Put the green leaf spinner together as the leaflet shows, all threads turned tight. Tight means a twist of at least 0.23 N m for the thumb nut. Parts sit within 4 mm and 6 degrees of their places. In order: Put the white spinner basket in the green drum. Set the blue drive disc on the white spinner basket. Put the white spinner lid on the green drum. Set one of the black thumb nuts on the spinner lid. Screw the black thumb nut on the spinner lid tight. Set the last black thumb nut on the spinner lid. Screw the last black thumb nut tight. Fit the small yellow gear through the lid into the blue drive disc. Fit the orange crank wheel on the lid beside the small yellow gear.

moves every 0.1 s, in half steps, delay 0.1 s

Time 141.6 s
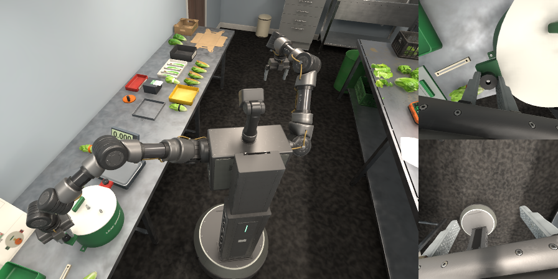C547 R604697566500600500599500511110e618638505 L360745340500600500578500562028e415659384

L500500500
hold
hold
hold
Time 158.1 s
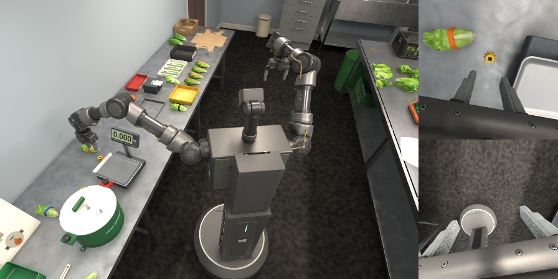C547 R604697566500600500599500511110e618638505 L337760473500600500590500457042e403667459

L499560508502514501500
L502532501
hold
hold
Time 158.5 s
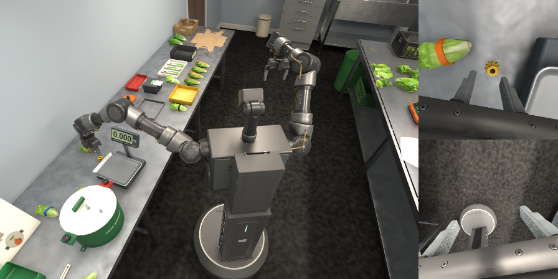C547 R604697566500600500599500511110e618638505 L337771475500600500586500450042e400676462

L500498500
L501504498
L507524494
L513542490498500499500
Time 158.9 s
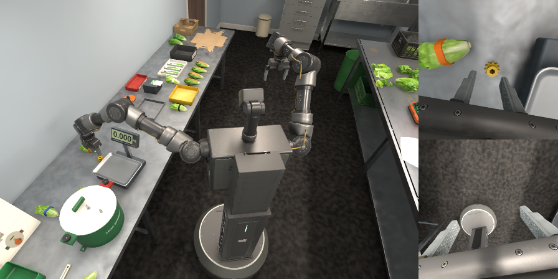C547 R604697566500600500599500511110e618638505 L337772475500600500587501450042e400676462

L509552493
L505550498
L501532498
L500510500
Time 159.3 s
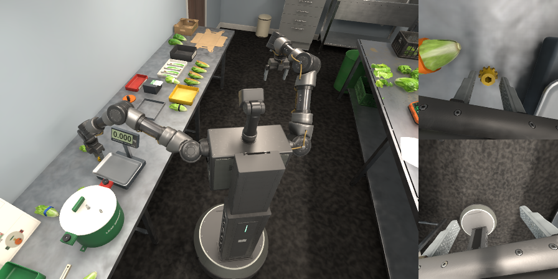C547 R604697566500600500599500511110e618638505 L339782474500600499587500450042e399681464

hold
L502498501500500500460
L500498500500500500460
L500500500500500500460
